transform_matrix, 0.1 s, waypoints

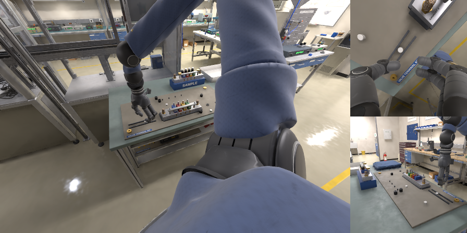R 581 -324 85, -1 -1 -100, -99 -14 1, 35, tips 0 -30 158, 15 28 160, -15 28 160. Base. Head -48 44. Camera 110 -67 586, 48 -53 -70, -74 -67 0
matrix: 0.142 -0.990 -0.010 0.581 -0.990 -0.142 -0.011 -0.324 0.009 0.012 -1.000 0.085; gripper: 0.035; thumb: 0.000 -0.030 0.158; index: 0.015 0.028 0.160; middle: -0.015 0.028 0.160
base: 0.000 0.000 0.000
head: -0.839 0.766

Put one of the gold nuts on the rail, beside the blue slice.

matrix: 0.316 -0.949 0.002 0.612 -0.949 -0.316 0.002 -0.255 -0.001 -0.003 -1.000 0.071; gripper: 0.036; thumb: 0.000 -0.031 0.158
base: 0.000 0.000 -0.001
head: -0.826 0.766
